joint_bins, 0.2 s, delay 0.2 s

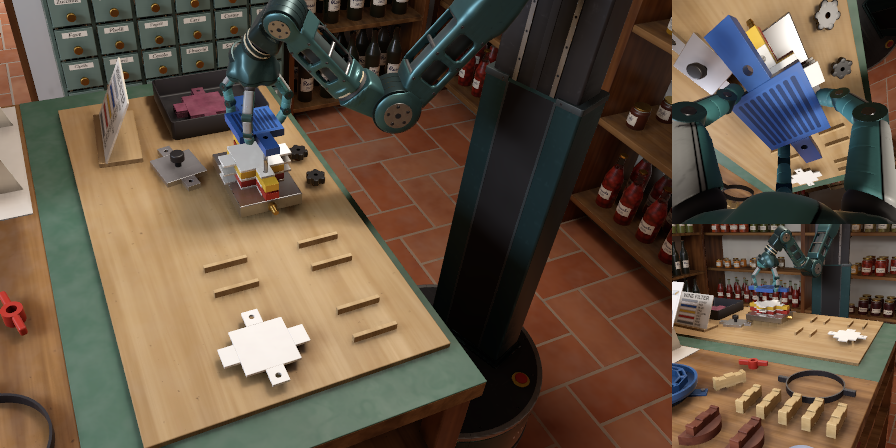R joints 37 28 109 -26 -104 -152, 409 -308 168, 0 0 -100, -19 98 0, 94, tips 0 -60 153, 43 25 152, -49 28 152. Torso joints 722. Base. Camera 1082 557 856, -55 -52 -65, -72 69 6

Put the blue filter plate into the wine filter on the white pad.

127 126 127 127 130 131 136 128 128 128 128 128 128 128 128 128 128 128 128 128
